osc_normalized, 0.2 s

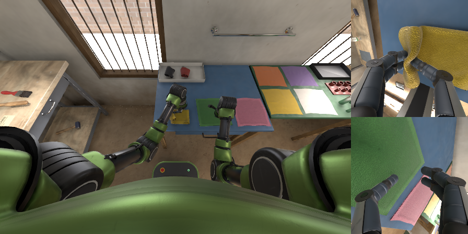R 542 -322 842, 64 -29 -71, 64 -30 71, 44, tips 0 -31 145, 12 30 147, -12 30 147. L 512 22 830, 0 45 -89, 0 -89 -45, 5, tips 0 10 143, 12 -12 146, -12 -12 146. Base. Head 0 63. Camera 97 -1 1575, 45 0 -89, 0 -100 0

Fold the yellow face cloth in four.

[0.000, -0.002, 0.000, 0.000, 0.000, 0.000, 0.31, 0.000, 0.000, 0.000, 0.000, 0.000, 0.000, 0.000, 0.000, 0.000, -0.001, -0.070, -0.006, 0.104, 0.008, 0.001, 0.99, 0.000, 0.000, 0.000, 0.000, 0.000, 0.000, 0.000, 0.000, 0.000, 0.000, 0.000, 0.000, 0.000, 0.000]
